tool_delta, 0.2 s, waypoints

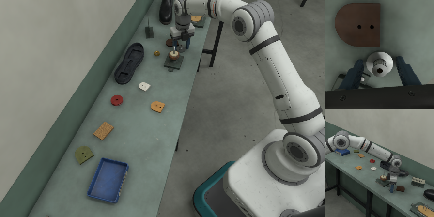R 86 723 874, 1 100 0, 94 0 33, 57. Camera 736, -1 82 57, 100 1 0

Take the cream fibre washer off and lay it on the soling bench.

R500500453500500500500
